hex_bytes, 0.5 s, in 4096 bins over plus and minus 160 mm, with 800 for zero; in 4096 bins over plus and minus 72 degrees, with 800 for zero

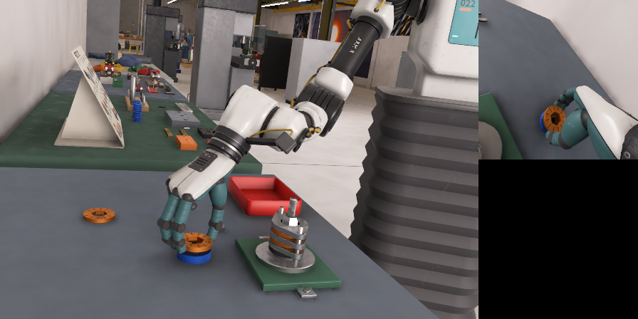R -37 301 651, 0 100 1, -73 0 -69, 50, tips 16 13 124, 24 78 125, 6 78 125, -10 42 56, -22 41 51. Base. Camera 333, 3 25 97, 99 -11 0

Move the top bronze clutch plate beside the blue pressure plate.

8027F88048077F38005EB7FA70781680B8AD80A8018AF8188008008007FE7F980C800800800
